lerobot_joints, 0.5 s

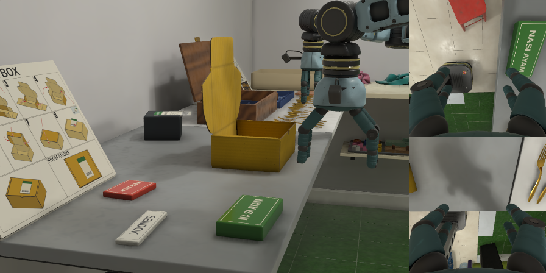R joints 69 68 -65 111 -98 100 -52, 442 -323 933, 1 -7 -100, 4 -100 7, 98, tips 19 -57 131, 19 57 131, -19 57 131, -19 -57 131. L joints 49 110 -56 127 -83 78 17, 317 426 924, 0 0 -100, 100 -4 0, 97, tips 18 57 131, 19 -56 131, -19 -57 131, -19 57 131. Torso joints 659. Base. Camera 265 1374 1139, 28 -94 -19, -96 -29 -1
{"right_j1.pos": 69.0, "right_j2.pos": 68.4, "right_j3.pos": -64.7, "right_j4.pos": 110.7, "right_j5.pos": -98.5, "right_j6.pos": 100.1, "right_j7.pos": -52.4, "right_grip.pos": 88, "right_thumb_x.pos": 18.6, "right_thumb_y.pos": -57.1, "right_thumb_z.pos": 131.2, "right_index_x.pos": 18.6, "right_index_y.pos": 57.2, "right_index_z.pos": 131.2, "right_middle_x.pos": -18.6, "right_middle_y.pos": 57.4, "right_middle_z.pos": 131.1, "right_ring_x.pos": -18.6, "right_ring_y.pos": -57.2, "right_ring_z.pos": 131.1, "left_j1.pos": 48.8, "left_j2.pos": 109.9, "left_j3.pos": -56.2, "left_j4.pos": 126.7, "left_j5.pos": -82.6, "left_j6.pos": 77.9, "left_j7.pos": 17.5, "left_grip.pos": 87, "left_thumb_x.pos": 18.5, "left_thumb_y.pos": 57.0, "left_thumb_z.pos": 131.5, "left_index_x.pos": 18.6, "left_index_y.pos": -56.1, "left_index_z.pos": 131.5, "left_middle_x.pos": -18.6, "left_middle_y.pos": -56.8, "left_middle_z.pos": 131.2, "left_ring_x.pos": -18.6, "left_ring_y.pos": 57.1, "left_ring_z.pos": 131.4, "t1.pos": 659.1, "forward.pos": 0.0, "left.pos": 0.0, "turn_left.pos": 0.0}

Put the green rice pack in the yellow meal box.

{"right_j1.pos": 69.0, "right_j2.pos": 69.0, "right_j3.pos": -64.6, "right_j4.pos": 111.6, "right_j5.pos": -98.3, "right_j6.pos": 100.1, "right_j7.pos": -52.1, "right_grip.pos": 88, "right_thumb_x.pos": 18.6, "right_thumb_y.pos": -57.5, "right_thumb_z.pos": 131.1, "right_index_x.pos": 18.6, "right_index_y.pos": 56.9, "right_index_z.pos": 131.3, "right_middle_x.pos": -18.6, "right_middle_y.pos": 56.9, "right_middle_z.pos": 131.4, "right_ring_x.pos": -18.6, "right_ring_y.pos": -57.8, "right_ring_z.pos": 131.3, "left_j1.pos": 49.0, "left_j2.pos": 110.8, "left_j3.pos": -56.5, "left_j4.pos": 127.4, "left_j5.pos": -82.5, "left_j6.pos": 77.4, "left_j7.pos": 17.4, "left_grip.pos": 87, "left_thumb_x.pos": 18.5, "left_thumb_y.pos": 56.2, "left_thumb_z.pos": 131.5, "left_index_x.pos": 18.6, "left_index_y.pos": -56.1, "left_index_z.pos": 131.4, "left_middle_x.pos": -18.6, "left_middle_y.pos": -56.4, "left_middle_z.pos": 131.2, "left_ring_x.pos": -18.6, "left_ring_y.pos": 56.4, "left_ring_z.pos": 131.4, "t1.pos": 659.1, "forward.pos": 110.8, "left.pos": 19.7, "turn_left.pos": 0.1}
